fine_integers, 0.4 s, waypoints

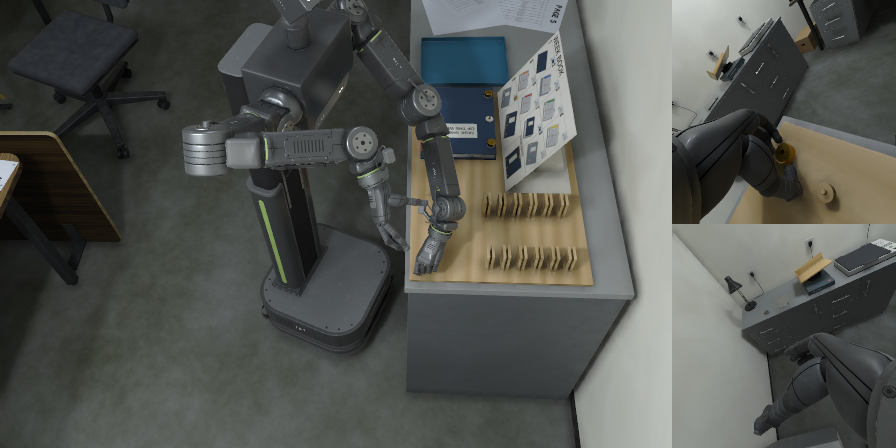R 496 -345 516, 83 20 -53, -4 -91 -41, 81, tips 13 -10 103, 18 89 104, 3 90 105, -11 90 102, -24 88 86. L 456 -148 15, 0 1 -100, 14 99 1, 21, tips 13 -16 91, 14 -63 92, 6 -37 62, -8 -34 55, -18 -33 50. Base. Camera 765 -1049 1624, -31 48 -82, 89 44 -8
49570,-34529,51575,-24523,3342,-12802,8060,1253,-1037,10329,1775,8901,10427,330,8963,10528,-1055,8992,10217,-2363,8786,8575,45617,-14788,1452,2217,31322,100,2107,1348,-1601,9071,1365,-6265,9154,552,-3671,6200,-848,-3385,5526,-1801,-3301,4984,0,0,0

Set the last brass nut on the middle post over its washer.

49591,-34466,51602,-24519,3336,-12820,8060,1252,-1034,10329,1776,8898,10428,329,8961,10529,-1056,8989,10218,-2363,8785,8576,45629,-14802,1238,2209,31302,108,1640,1448,-2101,9071,1465,-5765,9154,554,-3681,6185,-838,-3368,5470,-1741,-3305,4930,4,-25,-2
